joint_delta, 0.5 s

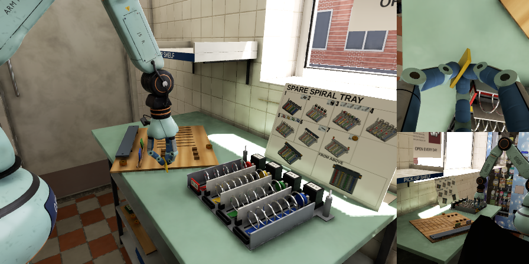R joints -1 31 121 0 20 15, 422 4 89, 5 0 -100, 97 -25 5, 2, tips 0 -12 146, 6 4 144, -6 4 144. Torso joints 313. Base. Camera 117 -648 451, 51 78 -35, 83 -55 0

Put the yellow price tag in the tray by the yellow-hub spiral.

R551504485518504825498t500510495i496493497m504492497
